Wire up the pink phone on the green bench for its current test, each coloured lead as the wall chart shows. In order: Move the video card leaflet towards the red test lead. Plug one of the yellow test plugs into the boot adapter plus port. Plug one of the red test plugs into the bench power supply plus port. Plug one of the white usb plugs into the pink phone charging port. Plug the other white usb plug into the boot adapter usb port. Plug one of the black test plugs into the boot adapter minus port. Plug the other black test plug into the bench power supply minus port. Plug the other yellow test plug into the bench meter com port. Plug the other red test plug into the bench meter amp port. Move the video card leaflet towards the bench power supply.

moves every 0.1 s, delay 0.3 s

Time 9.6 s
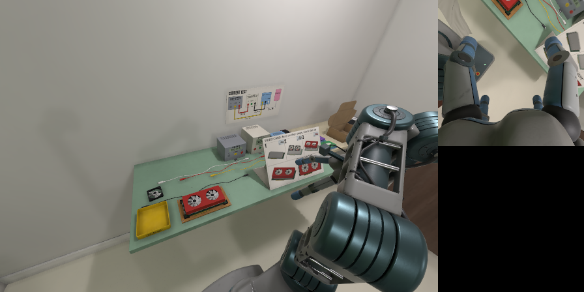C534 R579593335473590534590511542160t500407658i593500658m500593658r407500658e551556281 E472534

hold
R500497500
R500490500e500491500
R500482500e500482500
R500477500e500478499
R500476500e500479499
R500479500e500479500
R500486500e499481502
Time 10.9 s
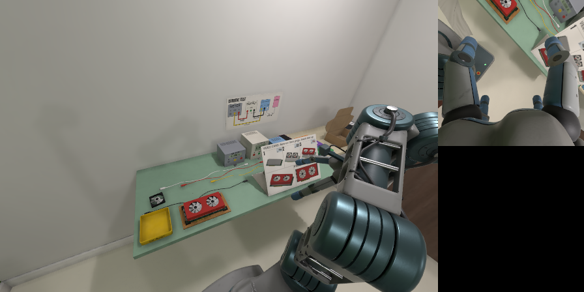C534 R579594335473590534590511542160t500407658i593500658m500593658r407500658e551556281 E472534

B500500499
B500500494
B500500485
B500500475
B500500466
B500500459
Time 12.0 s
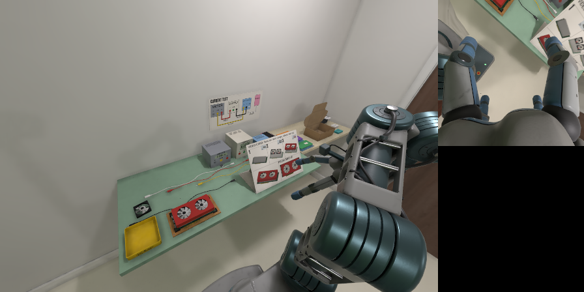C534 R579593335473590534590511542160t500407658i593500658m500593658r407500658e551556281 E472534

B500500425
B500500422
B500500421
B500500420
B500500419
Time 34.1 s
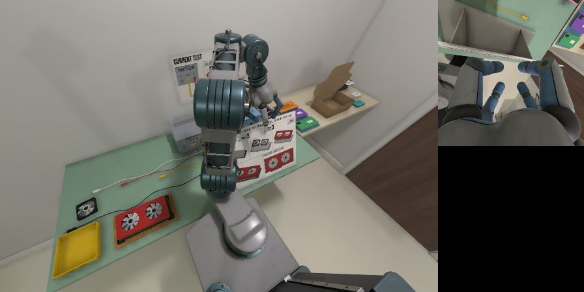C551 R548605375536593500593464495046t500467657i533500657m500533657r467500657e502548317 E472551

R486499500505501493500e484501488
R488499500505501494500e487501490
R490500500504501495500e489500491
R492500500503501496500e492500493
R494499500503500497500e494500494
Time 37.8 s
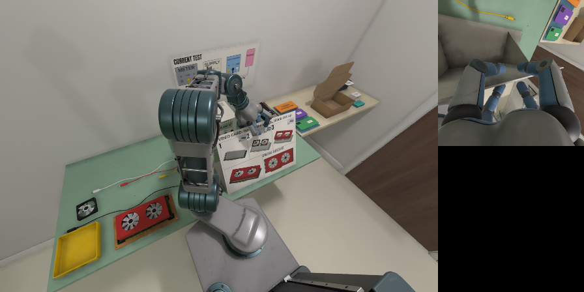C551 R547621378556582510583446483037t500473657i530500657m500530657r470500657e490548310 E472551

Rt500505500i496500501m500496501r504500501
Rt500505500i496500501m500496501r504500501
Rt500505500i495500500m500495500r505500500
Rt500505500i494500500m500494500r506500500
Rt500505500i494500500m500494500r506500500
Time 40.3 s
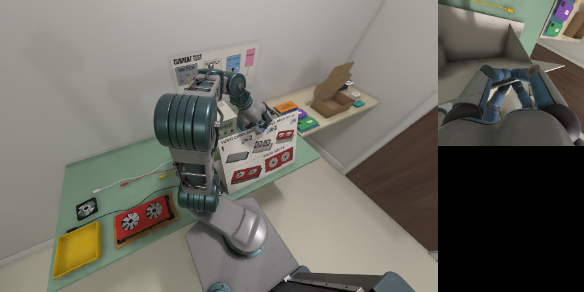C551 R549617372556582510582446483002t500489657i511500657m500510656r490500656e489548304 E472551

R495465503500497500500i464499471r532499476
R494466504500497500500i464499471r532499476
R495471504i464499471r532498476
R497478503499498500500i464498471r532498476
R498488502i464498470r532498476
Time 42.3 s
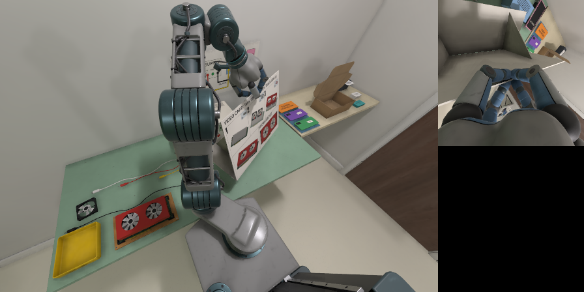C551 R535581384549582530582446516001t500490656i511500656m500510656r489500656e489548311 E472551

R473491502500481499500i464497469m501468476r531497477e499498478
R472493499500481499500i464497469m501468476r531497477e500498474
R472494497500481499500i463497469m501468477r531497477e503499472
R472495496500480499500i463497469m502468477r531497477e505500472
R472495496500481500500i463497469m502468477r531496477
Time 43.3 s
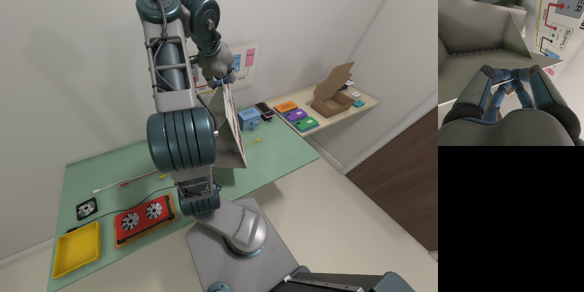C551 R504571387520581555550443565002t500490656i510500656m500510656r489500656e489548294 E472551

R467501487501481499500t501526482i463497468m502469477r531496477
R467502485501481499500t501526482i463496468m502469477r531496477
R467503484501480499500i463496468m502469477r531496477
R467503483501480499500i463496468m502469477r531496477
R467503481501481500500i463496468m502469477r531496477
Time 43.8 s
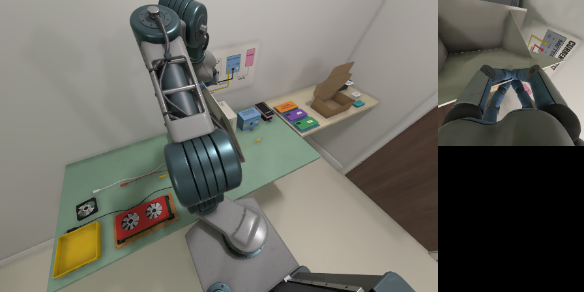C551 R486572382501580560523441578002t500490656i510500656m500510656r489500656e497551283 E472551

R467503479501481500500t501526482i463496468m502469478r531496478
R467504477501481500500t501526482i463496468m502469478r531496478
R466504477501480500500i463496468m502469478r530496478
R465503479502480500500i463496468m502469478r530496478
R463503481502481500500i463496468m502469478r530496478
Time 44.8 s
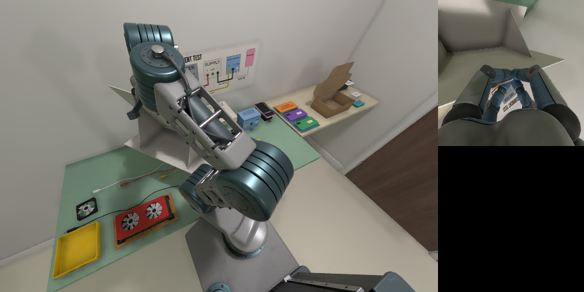C551 R447577361462577551466437570002t500490656i510500656m500511656r489500656e517557283 E472551

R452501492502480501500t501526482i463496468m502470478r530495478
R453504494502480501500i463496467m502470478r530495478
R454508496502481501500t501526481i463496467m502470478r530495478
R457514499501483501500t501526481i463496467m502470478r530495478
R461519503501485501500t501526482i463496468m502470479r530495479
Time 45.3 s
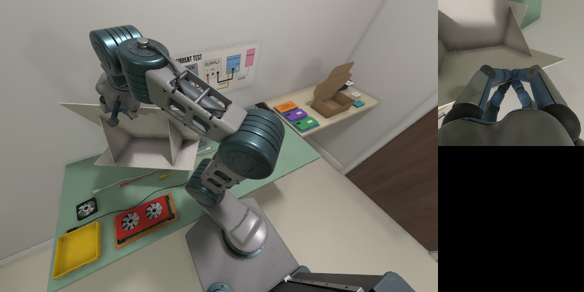C551 R423578355447576537443436551002t500490656i510500656m500511656r489500656e517552298 E472551

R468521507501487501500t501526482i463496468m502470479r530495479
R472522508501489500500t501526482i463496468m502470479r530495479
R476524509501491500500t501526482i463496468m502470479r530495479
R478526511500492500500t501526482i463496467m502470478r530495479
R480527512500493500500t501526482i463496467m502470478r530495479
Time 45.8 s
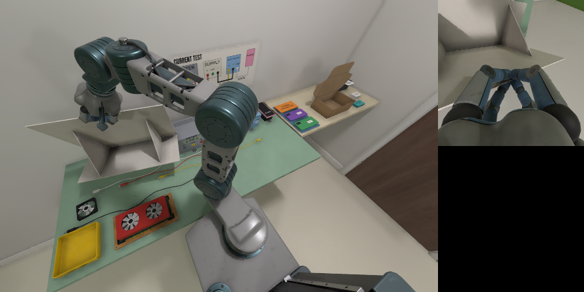C551 R401586355439576521430435531002t500490656i510500656m500511656r489500656e506548311 E472551

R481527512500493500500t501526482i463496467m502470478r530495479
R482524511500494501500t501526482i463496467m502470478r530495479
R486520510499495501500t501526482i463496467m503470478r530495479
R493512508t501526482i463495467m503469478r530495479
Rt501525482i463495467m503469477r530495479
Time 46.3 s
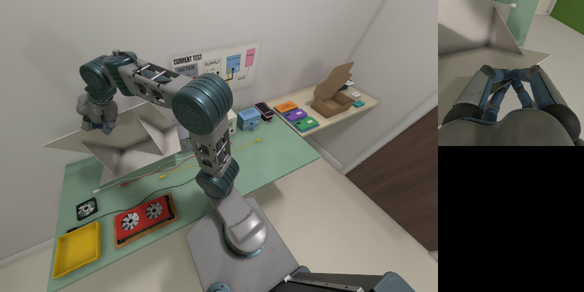C551 R389600359438578512425437519001t500490656i510500656m500511657r489500656e494548319 E472551

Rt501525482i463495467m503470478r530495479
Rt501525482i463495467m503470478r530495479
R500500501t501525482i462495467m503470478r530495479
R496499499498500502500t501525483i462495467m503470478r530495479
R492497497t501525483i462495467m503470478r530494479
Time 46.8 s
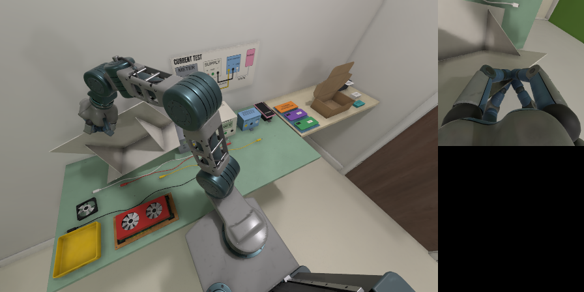C551 R385605361438578510424437515001t500491656i510500656m500511657r489500656e489550323 E472551

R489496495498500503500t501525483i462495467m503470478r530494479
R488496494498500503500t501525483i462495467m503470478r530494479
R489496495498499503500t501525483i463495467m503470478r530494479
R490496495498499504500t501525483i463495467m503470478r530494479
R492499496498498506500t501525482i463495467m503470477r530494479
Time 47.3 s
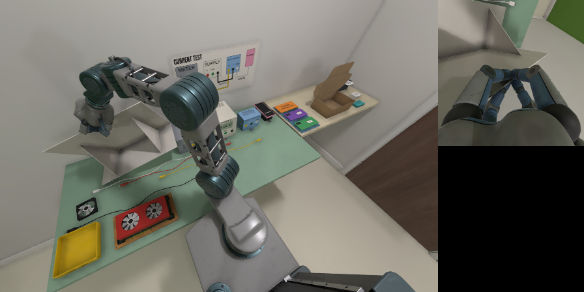C551 R381604360437577509425436516001t500490656i510500656m500511657r489500656e488550323 E472551

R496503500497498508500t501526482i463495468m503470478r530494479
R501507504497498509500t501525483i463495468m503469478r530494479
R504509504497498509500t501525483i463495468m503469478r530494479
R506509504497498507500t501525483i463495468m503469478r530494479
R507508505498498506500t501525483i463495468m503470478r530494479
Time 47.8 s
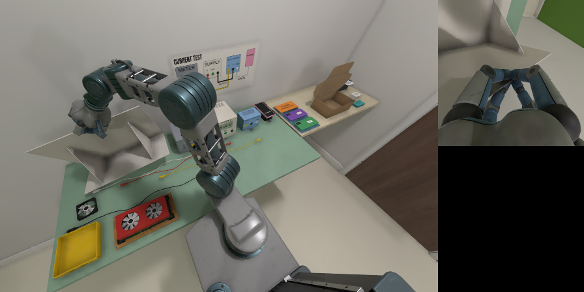C551 R377605358429571504431430517002t500490656i510500656m500511657r489500657e486550325 E472551

R507508505499498505500t501525482i463495467m503469477r530494478
R506507504499499504500t501525482i463495468m503469477r530494478
R506507503499499503500t501525482i463495468m503469477r530494478
R506508504499499503500t501525483i463495468m503469478r530494479
R506508504499499504500t501525483i463495468m503469477r530494479
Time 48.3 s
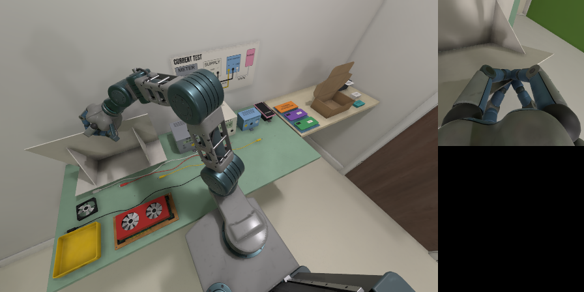C551 R379609360421562498439423518002t500490656i510500656m500511657r489500657e490551328 E472551

R506507504499499504500t501525483i463495468m503469477r530494479
R504504502t501525483i463495468m503469477r530494479
Rt501525483i463495468m503469477r530494479
Rt501525483i463495468m503469477r530494478
R500500500t501525483i463495468m503469477r530494478
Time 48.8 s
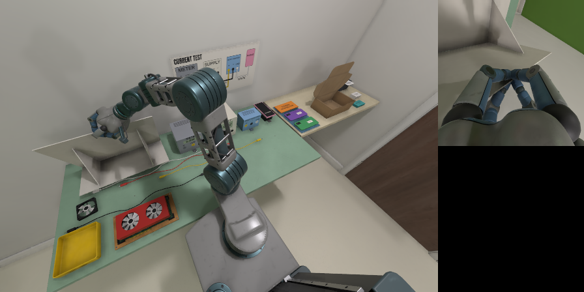C551 R382613362418557496443420518002t500490656i510500656m500511657r489500657e492551332 E472551

R500499501t501525483i463495468m503469477r530494479
R494499503t501525483i463495468m503469477r530494479
R489499505500501500500t501525483i463495468m503469477r530494479
R486498506500502499500t501525483i463495468m503469477r530494479
R485497507501503499500t501525483i463495468m503469477r530494479
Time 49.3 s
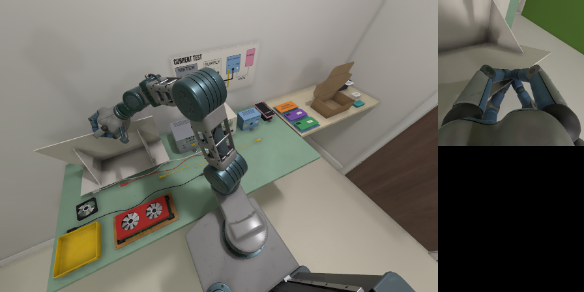C551 R382614363418557496443420518002t500490656i510500656m500511657r489500657e492551332 E472551

R486497507501503500500t501525483i464495468m503469477r530494479
R486498507501502500500t501525483i464495468m503469477r530494478
R488500506t501525483i464495468m503469477r530494478
R491503505501501500500t501525483i464495468m503469477r530494478
R495505505t501525483i464495469m503469477r530494479
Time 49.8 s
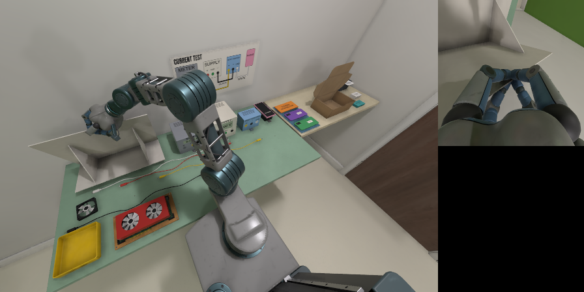C551 R374613366419559500442421520002t500490656i510500656m500511657r489500657e486553333 E472551

R498506504t501525483i464495469m503469477r530494479
R500507502t501525483i464494469m503469477r530494479
R501508499501501501500t501525483i464494468m503469477r530493478
R502508496502501501500t501525483i463494468m503469477r530493478
R503509494503500501500t501525483i464494468m503469476r530493478
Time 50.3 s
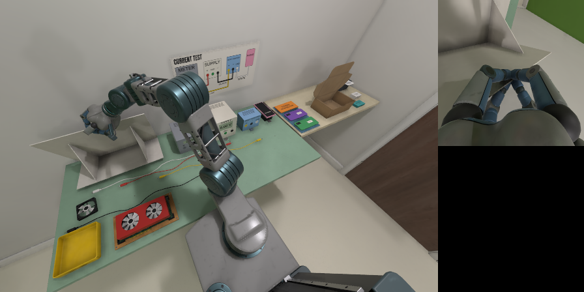C551 R371616369420560501442421520002t500490656i510500656m500511657r489500657e481555335 E472551

R504509495503500502500t501525483i464494468m503469477r530493479
R504508495503500502500t501525483i464494468m503469477r530493479
R505508495503501501500t501525484i464494469m503469477r530493479
R504507494502500501500t501525484i463494469m503469477r530493479
R503506496501500501500t501525484i463494469m503469477r530493479
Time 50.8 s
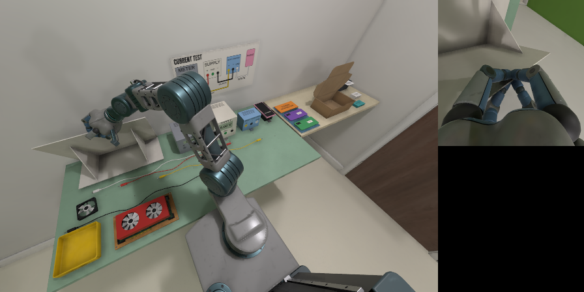C551 R372618366418557504444418516001t500490656i510500656m500511657r489500656e483554333 E472551

Rt501525483i463494469m503469477r530493479
Rt501525483i463494468m503469477r530493479
Rt501525483i463494468m503469477r530493479
Rt500509493i482496487m501490493r510497493
R500503500t500491498i507500500m500507500r493500500
Rt500491498
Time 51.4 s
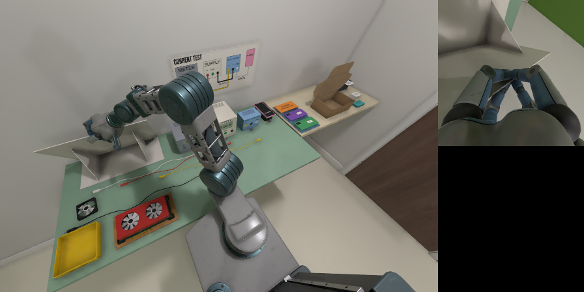C551 R373619363417555507446417513001t500491656i510500656m500511657r489500657e484553330 E472551

Rt500491498i507500500m500507500r493500500
Rt500488499i507500499m500507499r493500499
R500500500500500499500t500486502i507500499m500507499r493500499
R500500500t500490504i507500500m500507500r493500500
Rt500495504i511500502m500510502r490500502
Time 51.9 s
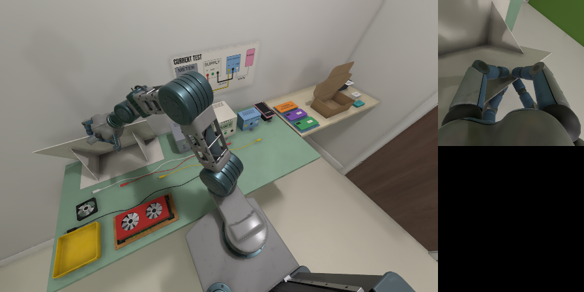C551 R373620363417556506446417513019t500480653i517500655m500518656r481500656e484553330 E472551

Rt500498502i510500503m500509502r491500502
Rr494500501
hold
hold
R504491496t500494500i507500500m500506500r494500500
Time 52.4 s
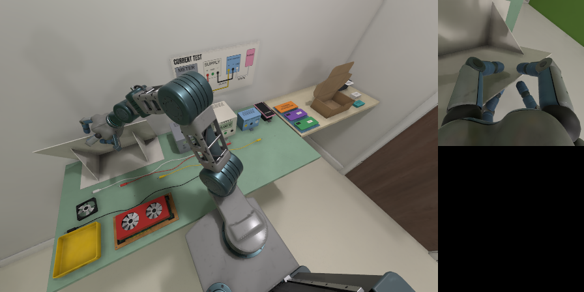C551 R373620363418556506445418513044t500468657i530500657m500531657r469500657e484553330 E472551

R509481493t500488500i513500500m500513500r488500500
R512476491t500489500r489500500
R512476490m500507500
R515477489497501498500
R519478489495502495500
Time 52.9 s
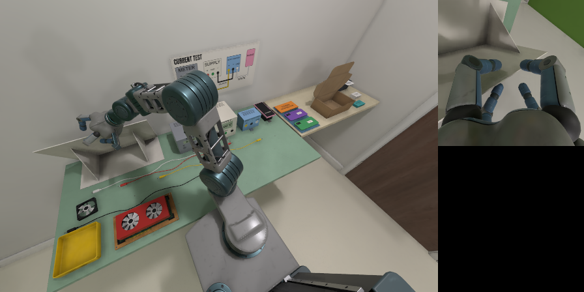C551 R375615361417556506445417513062t500459657i540500658m500540658r460500657e487551328 E472551

R524485491492504491500
R525494493488506488500
R525498493487506487500
R526499494487506487500
R527499494486506487500
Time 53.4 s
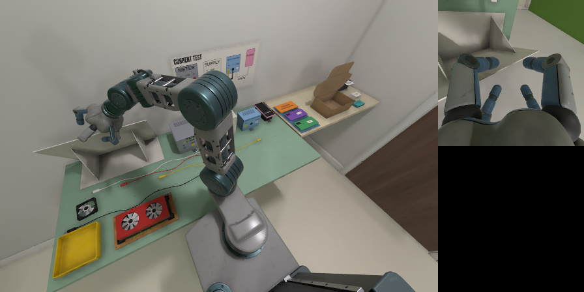C551 R386605356423564505439424523070t500455657i545500658m500545658r455500657e497548322 E472551

R526499494486506486500
R525499494486506486500
R525500494486506486500
R527500495486507487500
R527501495487507487500
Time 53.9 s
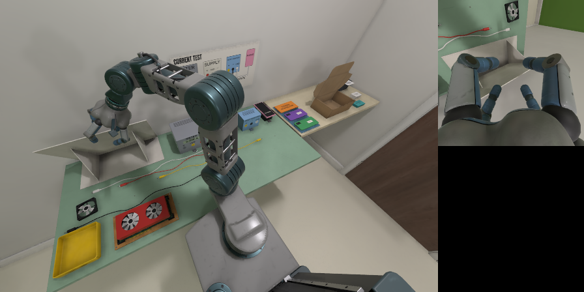C551 R400605352440580495428449547070t500455657i545500658m500545658r455500657e500548321 E472551

R529502496488508487500
R530504498488510488500
R531506500489513489500
R532507502490515490500
R532509504492516492500
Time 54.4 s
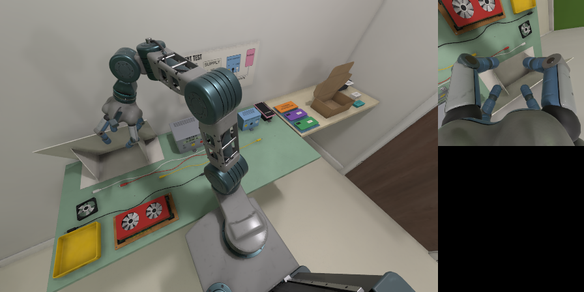C551 R415605349458589483428479566070t500455657i545500658m500545658r455500657e500549327 E472551

R532510506495517493500
R531511507497518495500
R529512508499519496500
R529512510500519496500
R528512510500519496500
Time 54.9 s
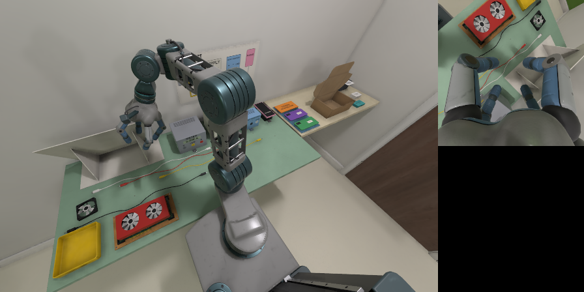C551 R432609350466592481449499586070t500455657i545500658m500545658r455500657e506548326 E472551

R527512510501519497500
R527512511501519497500
R527512511501519497500
R527512511500519496500
R527512511500519496500
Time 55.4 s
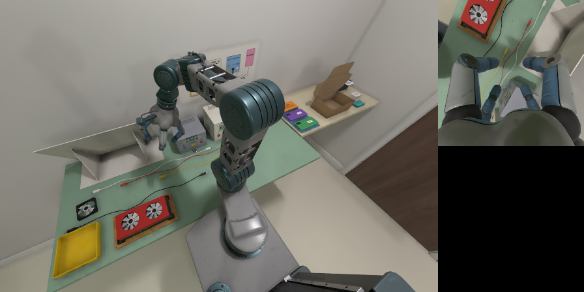C551 R448616356466594493483501599070t500455657i545500658m500545658r455500657e518548314 E472551

R527512511500519497500
R526512511500520497500
R526512512499520496500
R526512512499519496500
R526512512499519497500
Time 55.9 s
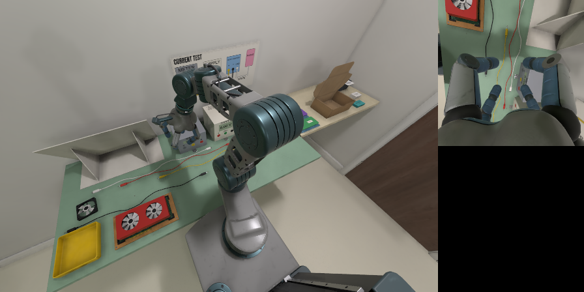C551 R462623362471595504519502598070t500455657i545500658m500545658r455500657e524550305 E472551

R526512512499519497500
R526512512499519497500
R526512512499519497500
R526512513499519497500
R526512512498519497500
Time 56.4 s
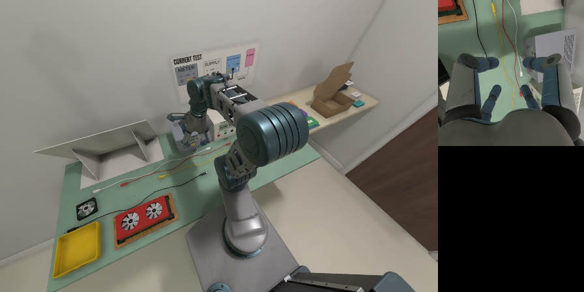C551 R476629369479597511552502585070t500455657i545500658m500545658r455500657e525551301 E472551

R526512512498519498500
R526512512498519498500e499497508
R526512512498520498500
R526512512498519498500
R526512512498519498500
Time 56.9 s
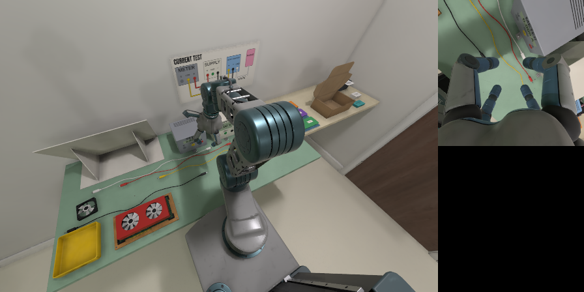C551 R491636376487598513579502561070t500455657i545500658m500545658r455500657e524551302 E472551

R527512512498519498500
R526512513498519499500
R526513512497519499500
R526513512497519499500
R527512512498519499500
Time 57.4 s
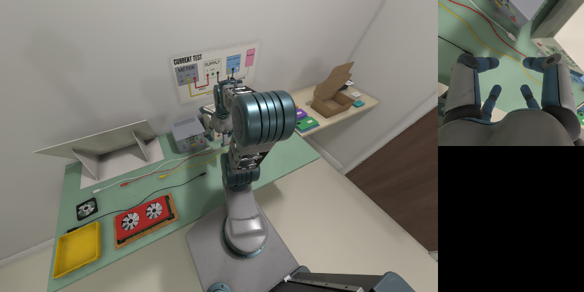C551 R505643382495599512596502529070t500455657i545500658m500545658r455500657e522549309 E472551

R527511512498519500500
R527512512498519500500
R526513512497519500500
R526512512497519500500
R527512512498519500500
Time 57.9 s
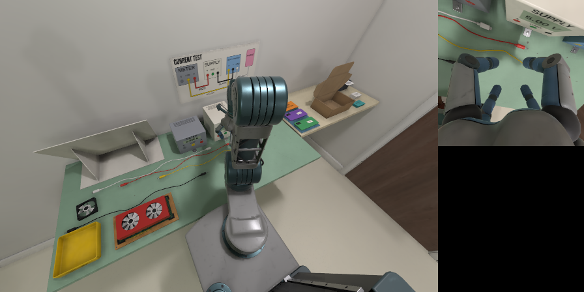C551 R520650388499600507600502493070t500455657i545500658m500545658r455500657e522548320 E472551

R527512512498519500500
R527512512498519500500
R527512512498519501500
R527512511498519501500
R527512512498519501500
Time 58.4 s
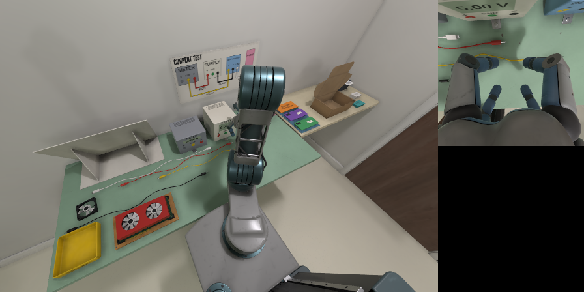C551 R534656395500600502591501459070t500455657i545500658m500545658r455500657e526549334 E472551

R527513512498519501500
R527513512498519502500
R527512511498519502500
R526511511499519502500
R523511510499517501500
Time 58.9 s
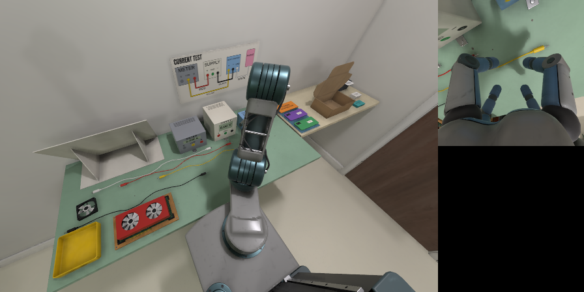C551 R549663401497600498570500429070t500455657i545500658m500545658r455500657e533553347 E472551

R519509509499514501500
R515506507500510501500
R508503503500505500500
hold
hold
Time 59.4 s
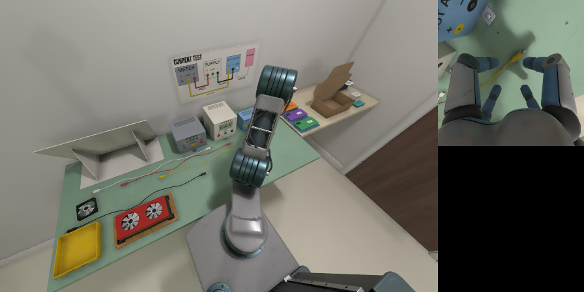C551 R561669406493600496545499411070t500455657i545500658m500545658r455500657e543559356 E472551

hold
R500500500t500511500m500490500r509500500
Rt500512502m500494502r506500502
Rt500513502m500494502r516500496
Rt500514499m500492501r516500495
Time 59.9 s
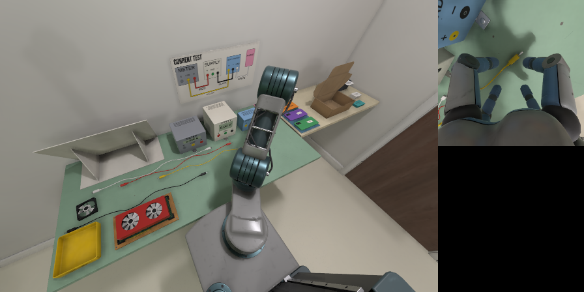C551 R562669407493600496543499410070t500456657i545500658m500544658r456500657e544560357 E472551

Rm500490500r515500495
Rm500489499r515500494
Rt500502500m500490498r514500493
Rr514500492
Rm500496499r513500492
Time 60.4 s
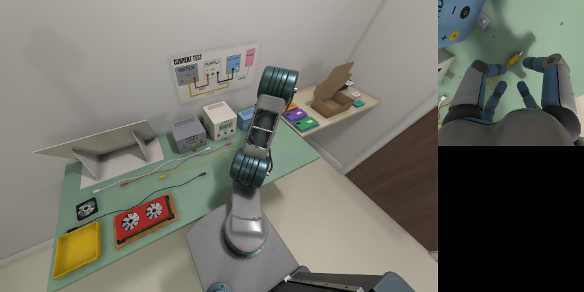C551 R562669407493600496543499410035t500476657i545500658m500531659r476500653e544560357 E472551

Rr513500491
Rr512500491
Rr512500490
R501501501500500501500r511500489
R504505506499501503500r510500489
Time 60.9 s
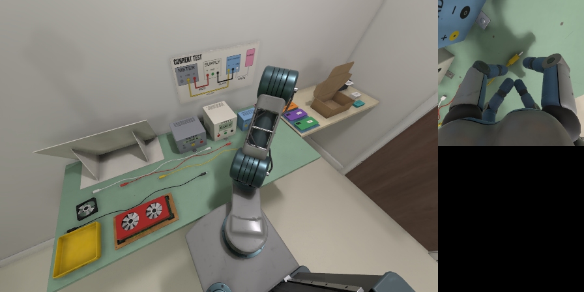C551 R562669407493600496543499410026t500477658i545500658m500523658r497500641e544560357 E472551

R508509511498501505500r510500488
R509512512498501505500r509500488
R507513511498501505500r508500488
R504511507499501503500r507500487
R502510503r507500487
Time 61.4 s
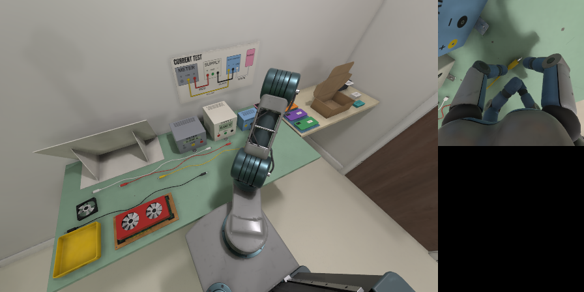C551 R564672410488599494542500409026t500477658i545500658m500522658r513500625e548563360 E472551

R500508500r505500488
R500506500r503500490
R500504500r501500493
Rr500500494
hold
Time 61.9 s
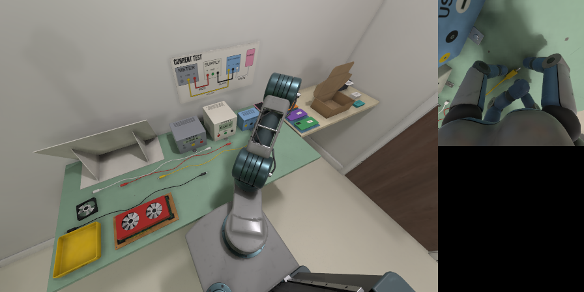C551 R566677412485599493541500409026t500477658i545500658m500522658r524500606e553569365 E472551

R500500500
hold
R500502500
R500503500
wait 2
R499497499
R498492499
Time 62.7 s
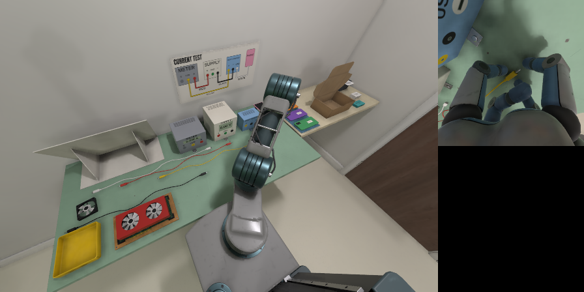C551 R566678412485599493541500409026t500477658i544500657m500522658r524500599e553570365 E472551

R495489497501500499500
R491491495502500496500
R489493494502500495500
R489495495502500495500
R494497496
hold
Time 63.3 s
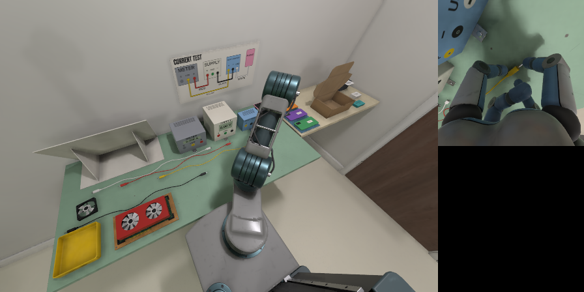C551 R564675411488599495541500409026t500477658i545500657m500522658r524500599e549566362 E472551

hold
R501500500
R501501500
R500505501500500499500
R500509501
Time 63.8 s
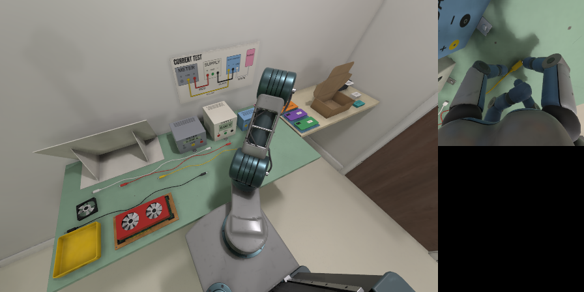C551 R561674410492600496541500409026t500477658i545500657m500522658r524500599e545563360 E472551

R499509500500499500500
R500508500
R501507500
R500506500
R500504499
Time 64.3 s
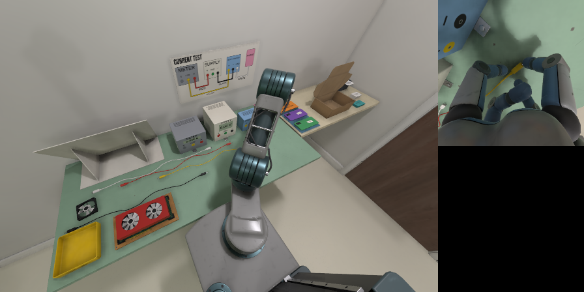C551 R561677410493600496542500409026t500477658i545500657m500522658r524500599e545564361 E472551

hold
R500500500
hold
hold
Rt500510500m500493500
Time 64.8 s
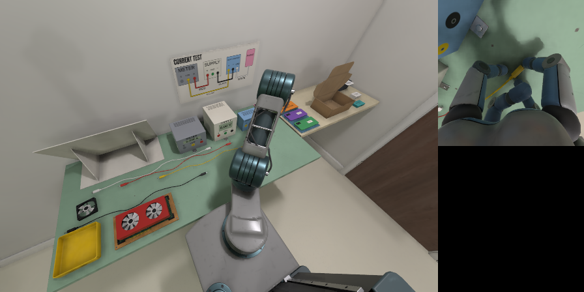C551 R561679410493600496542500409026t500477658i545500657m500522658r524500599e546565363 E472551

Rt500510501
Rt500511499m500493500
Rt500506499m500491498
Rm500490497
Rm500490497
